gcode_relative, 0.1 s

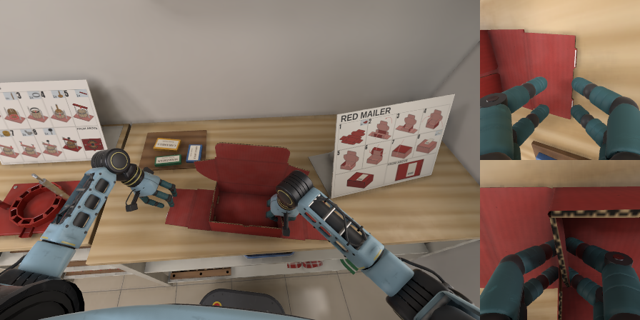R 402 -96 22, 11 0 -99, 0 100 0, 0, tips 18 -1 128, 19 11 129, -19 7 128, -19 -7 128. L 403 280 47, 0 -41 -91, 0 91 -41, 26, tips 18 20 131, 19 -22 131, -19 -21 131, -19 21 131. Base. Head 6 54. Camera 121 8 690, 59 6 -81, 10 -99 0

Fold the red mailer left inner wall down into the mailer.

T2 G91 G1 X-0.3 Y-0.3 Z-3.4 A0.0 B0.0 C0.0 S18.6
T2 M100 (thumb) 0.0 -1.4 0.0
T2 M100 (index) 0.0 1.6 0.0
T2 M100 (middle) 0.0 1.1 0.0
T2 M100 (ring) 0.0 -1.5 0.0
